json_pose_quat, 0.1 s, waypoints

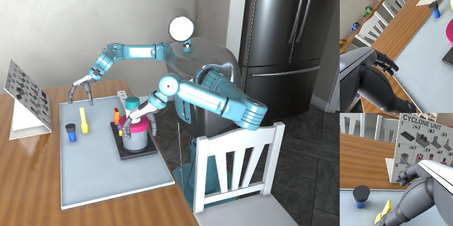R 643 -76 170, 21 32 -92, 83 -56 0, 91, tips 15 -6 125, 21 99 126, 4 99 126. L 480 362 218, -1 0 -100, -96 30 1, 74, tips 15 -2 125, 21 -91 126, 4 -91 125. Base. Camera 728 1234 804, -33 -81 -49, -92 38 0
{"right": {"position": [0.643, -0.076, 0.170], "rotation": [0.093, -0.865, -0.462, -0.173], "gripper": 0.091, "thumb": [0.015, -0.006, 0.125], "index": [0.021, 0.099, 0.126], "middle": [0.004, 0.099, 0.126]}, "left": {"position": [0.480, 0.362, 0.218], "rotation": [0.001, 0.593, -0.805, -0.003], "gripper": 0.074, "thumb": [0.015, -0.002, 0.125], "index": [0.021, -0.091, 0.126], "middle": [0.004, -0.091, 0.125]}, "base": [0.000, 0.000, 0.000]}

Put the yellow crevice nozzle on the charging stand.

{"right": {"position": [0.643, -0.076, 0.153], "rotation": [0.092, -0.865, -0.462, -0.173], "gripper": 0.081, "thumb": [0.015, 0.001, 0.125], "index": [0.021, 0.092, 0.126], "middle": [0.004, 0.092, 0.126]}, "left": {"gripper": 0.075, "thumb": [0.015, -0.001, 0.125], "index": [0.022, -0.091, 0.126]}, "base": [0.001, 0.000, 0.000]}
